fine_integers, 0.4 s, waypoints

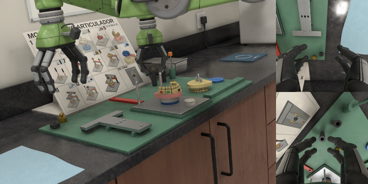R 658 -17 70, 0 0 -100, -69 -72 0, 30, tips 18 -23 147, 18 23 147, -18 23 147, -18 -23 147. L 569 421 144, 0 0 -100, -2 100 0, 80, tips 18 48 147, 18 -48 147, -18 -48 147, -18 48 146. Base. Camera -199 929 327, 68 -68 -25, -72 -68 -13
65830,-1702,7031,29142,-11725,47,2988,1816,-2278,14689,1842,2310,14663,-1842,2274,14675,-1842,-2293,14665,56918,42141,14410,-352,31396,-14,8024,1840,4792,14650,1842,-4832,14690,-1842,-4785,14684,-1842,4789,14635,0,0,0

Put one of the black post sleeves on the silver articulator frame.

65778,-1698,5969,29220,-11603,-43,2873,1816,-2078,14687,1842,2156,14665,-1842,2138,14679,-1842,-2147,14662,56879,42083,14438,-352,31397,-14,8060,1841,4729,14649,1842,-4863,14688,-1842,-4787,14685,-1842,4777,14630,-7,-2,-1
